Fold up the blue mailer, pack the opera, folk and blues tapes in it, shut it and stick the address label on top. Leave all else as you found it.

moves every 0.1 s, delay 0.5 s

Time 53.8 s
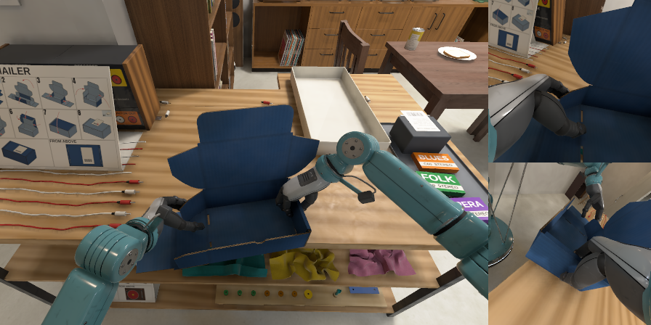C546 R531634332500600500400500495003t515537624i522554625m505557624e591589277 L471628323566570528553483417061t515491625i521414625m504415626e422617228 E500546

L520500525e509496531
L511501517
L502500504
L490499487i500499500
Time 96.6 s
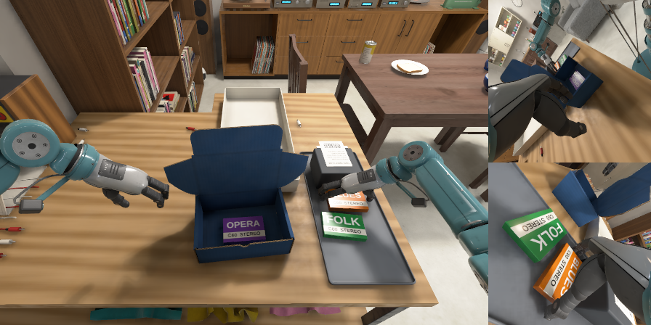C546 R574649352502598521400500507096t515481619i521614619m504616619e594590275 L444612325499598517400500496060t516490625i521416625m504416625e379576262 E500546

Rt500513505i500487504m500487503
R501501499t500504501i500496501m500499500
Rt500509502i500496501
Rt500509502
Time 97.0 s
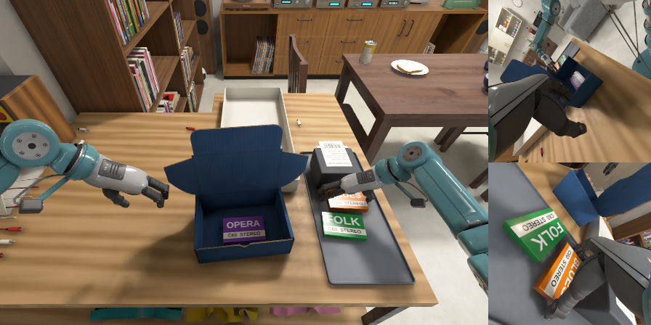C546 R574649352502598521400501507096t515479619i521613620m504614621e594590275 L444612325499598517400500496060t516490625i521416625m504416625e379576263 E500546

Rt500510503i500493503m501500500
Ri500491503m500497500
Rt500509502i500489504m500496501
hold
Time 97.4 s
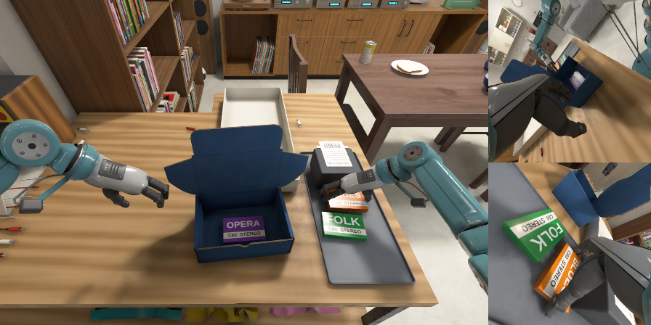C546 R574649352502598521400500507096t515484621i521608623m504607624e594590274 L444612325499598517400500496060t516490625i521416625m504416625e379576262 E500546

R500499500t501511503m500498501
R500485499
R498468497499499500500t500512503i500487504m500497500
R492453489
R484447480500498500500
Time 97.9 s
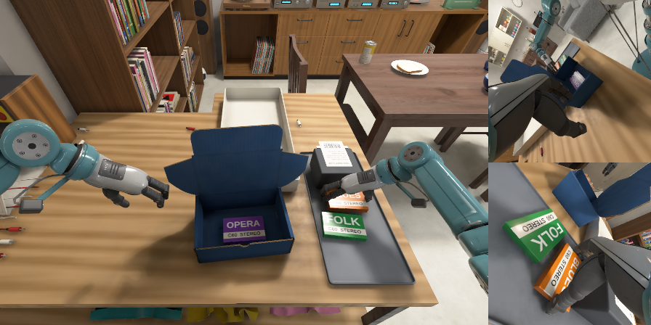C546 R574649352502598521400500507096t515486622i521610623m504607624e594590274 L444612325499598517400500496060t516490625i521416625m504416625e379576263 E500546

R471457471500496500500
R457473466499494501500
R448488465499494501500
R443496468500494500500
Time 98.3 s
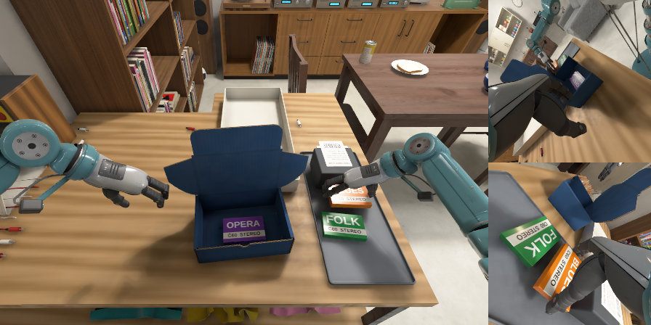C546 R573636349502598520400500506096t515485622i521608623m504607624e599589271 L444612325499598517400500496060t516490625i521416625m504416625e379576262 E500546

R439499475500495500500
R436499482500496501500
R434500488499497501500
R433500491499497501500
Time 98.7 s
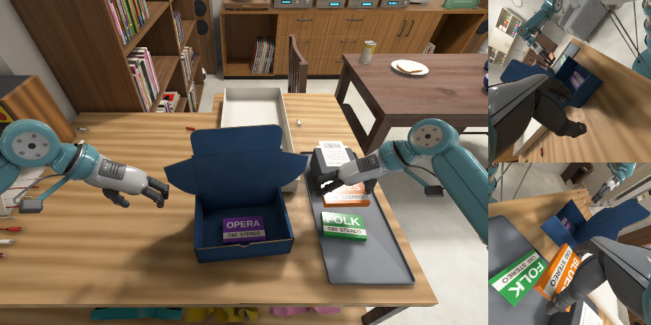C546 R556623336500598521400501499096t515485622i521608623m504607624e602592265 L444612325499598517400500496060t516490625i521416625m504416625e379576263 E500546

R434501493500497501500
R438504493
R453518495500499500500
R470532498500499500500
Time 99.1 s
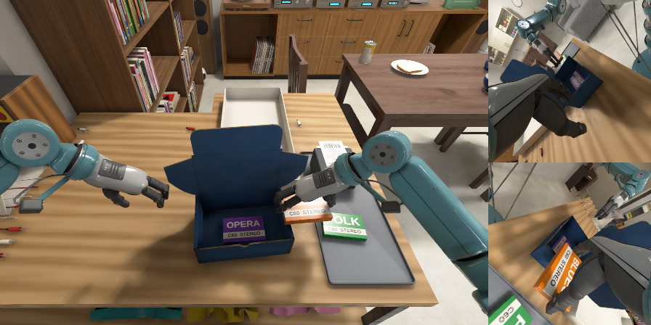C546 R528623328499598520400501493096t515485622i521609623m504607624e591597268 L444612325499598517400500496060t516490625i521416625m504416625e379576263 E500546

R486541500
R497541501
R501531501
R501518500t501513503i499489504
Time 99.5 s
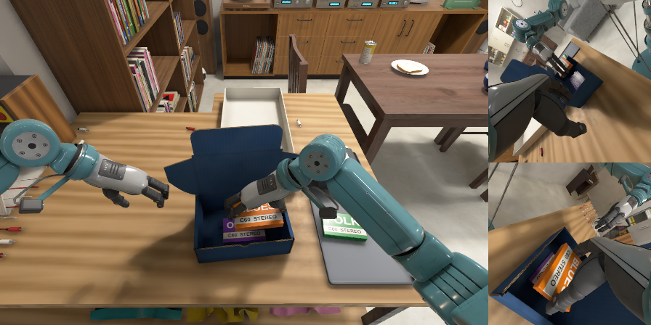C546 R502626325499598520400501490096t515485622i521609623m504607624e575600274 L444612325499598517400500496060t516490625i521416625m504416625e380576263 E500546

R500508500
hold
hold
Rt500509502i499491503
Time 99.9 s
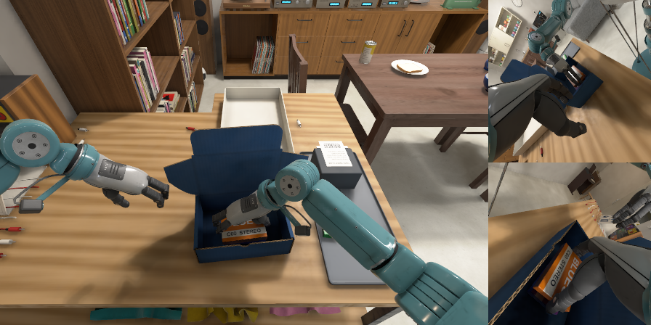C546 R499641326499598520401501490096t515485622i521609623m504607624e571603271 L444612325499598517400500496060t516490625i521416625m504416625e379576263 E500546

R501496500t500503501i500497501m500499500
R501477499t500499500i500501500m500501500e500498503
R503456499501501500500t500498499i500501499m500501499
R514451499500508500500t500499499i500502499m500502499
R529459500500518500500t500497498i500504497m500504498
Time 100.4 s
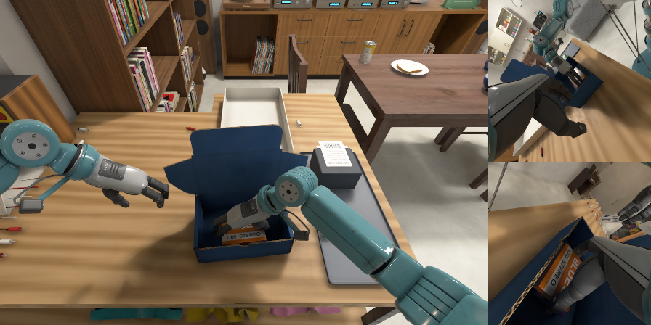C546 R499644326498598520401500490096t515486622i521610622m504607624e571604270 L444612325499598517400500496060t516490625i521416625m504416625e379576263 E500546

R544476502500527500500t500495497i500504497m500505498
R554491504499533500500t500496498m500504498
R559498505499536500500i500501500
R559500505500537500500e524507469
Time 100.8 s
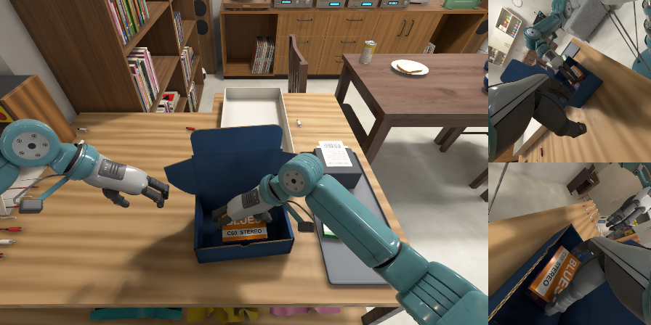C546 R501629325499598521400500495096t515484621i521611622m504609623e574602272 L444612325499598517400500496060t516490625i521416625m504416625e380576262 E500546

R557501505500537500500i500499501m500501500e517507470
R553503505500537499500
R547507505500536499500
R541511505500536499500
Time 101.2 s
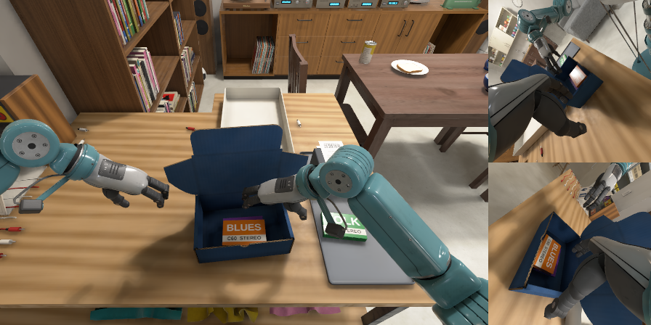C546 R524623326508598518408500540096t515480619i521615619m504614621e587603262 L444612325500598517400500496060t516490625i521416625m504416625e379576262 E500546

R536514506500537499500
R534516505500537500500
R532517505500537500500
R530516505500534499500
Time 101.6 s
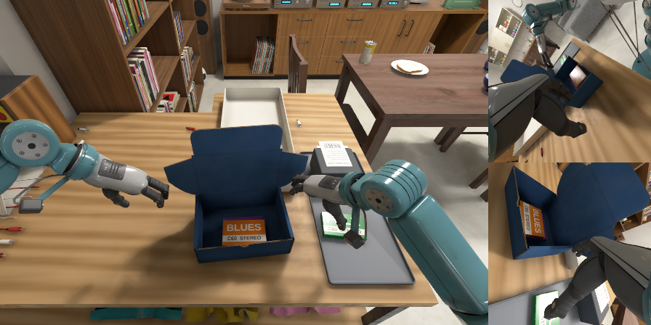C546 R545624328516598513438500578096t515480619i521614620m504615621e592605253 L444612325499598517400500496060t516490625i521416625m504416625e379576263 E500546

R518510503500521499500
hold
R500501500
R499501500
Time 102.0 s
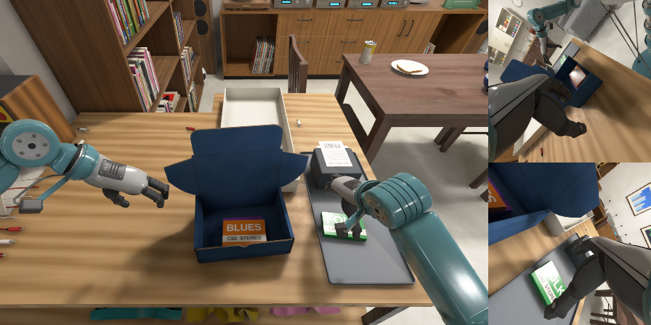C546 R563630329519598501496500600096t515480619i521614620m504615621e587610246 L444612325499598517400500496060t516490625i521416625m504416625e379576263 E500546

R499502500t500504502i500494503m500497502
R498506500t500509504i500489505m500491504
R498511500t500513505i500486505m500487504
R498514501499500500500i500488503m500487503
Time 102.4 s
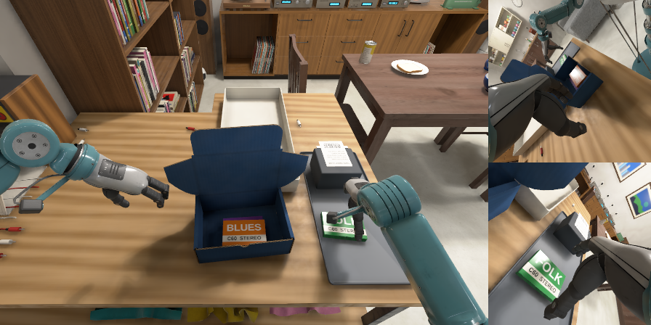C546 R568633330520598497514500599096t515480619i521614620m504615621e584611246 L444612325499598517400500496060t516490625i521416625m504416625e379576263 E500546

R498514501t500507502i500492501m500490501
R498514500t500504501i500496500
R498514499500499499500t500503501m500496500
R499514500t500503500m500498500
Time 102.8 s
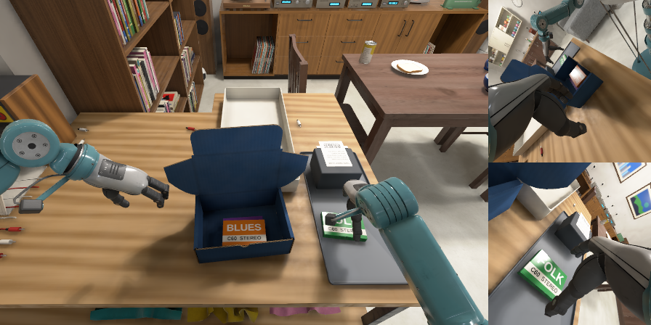C546 R567635330520598497514500599096t516487622i521604624m504607624e584612245 L444612325499598517400500496060t516490625i521416625m504416625e379576263 E500546

R500514501t500503500i500499500m500499500
R500514500t500506501i500496501m500499500
R500514500t500501500i500499500
R500509500i500501500m500500499
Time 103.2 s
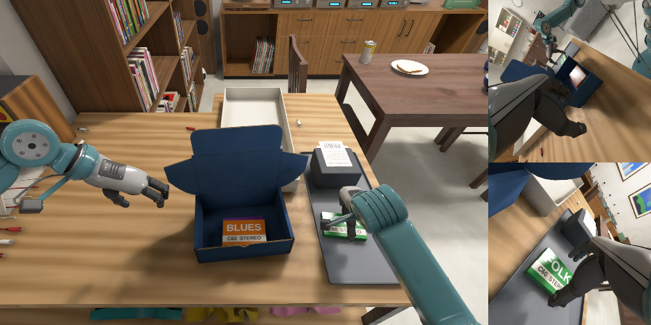C546 R566641330521598497514501599087t516495624i521596625m504597625e583612244 L444612325499598517400500496060t516490625i521416625m504416625e379576263 E500546

Rm500501500
Ri501503500m500501500
hold
Rt500502500i501499500m500497500
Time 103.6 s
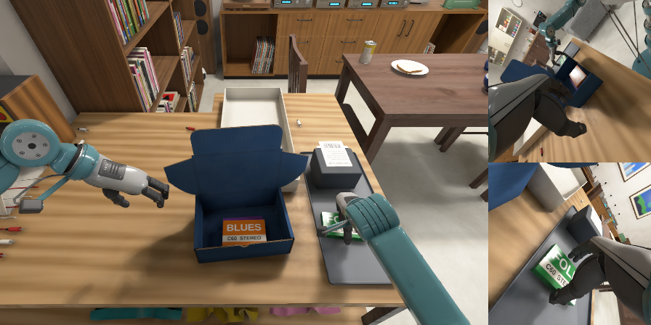C546 R566647330521598497513501599080t516499625i521594626m504596625e582613242 L444612325499598517400500496060t516490625i521416625m504416625e379576263 E500546

Rt500508500i501493500m500491500
Rt500511500i501490500m500488500
Rt499511500i501489500m500488500 L500500500
Rt500497500i501489500m500495500
Rt500501500i500499500m500499500
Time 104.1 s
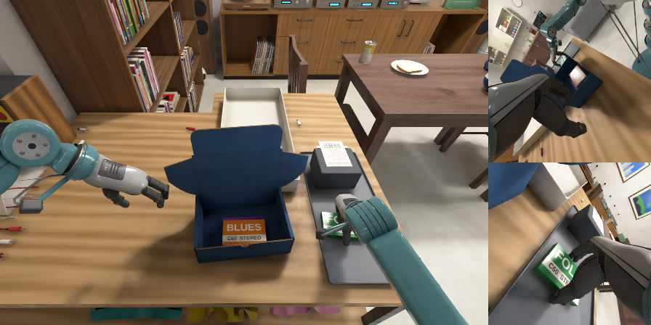C546 R566648330521598498513499599082t516498625i520594626m504596625e582613242 L444612325499598517400500496060t516490625i521416625m504416625e379576263 E500546

Rt500507500i500498500m500498499
Rt500515500i500496501m500497500
Rt500515500i500494501
Ri500492500m500493499
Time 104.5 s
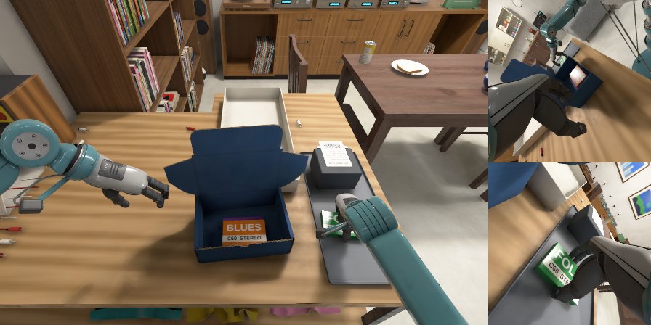C546 R566648331521598498513499599068t516505625i521590625m504587625e582613242 L444612325499598517400500496060t516490625i521416625m504416625e379576262 E500546

Ri500491500m500491499
hold
Ri500492500
R500500498
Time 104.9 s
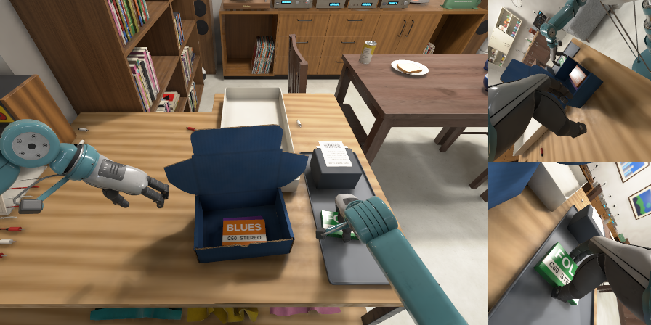C546 R566648331521598498513499599067t516507625i521590626m504588625e582613242 L444612325499598517400500496060t516490625i521416625m504416625e379576263 E500546

R500487498
R498470497
R492454492500498500500
R482448488500496500500
R466458495500493500500
R450474503499489500500
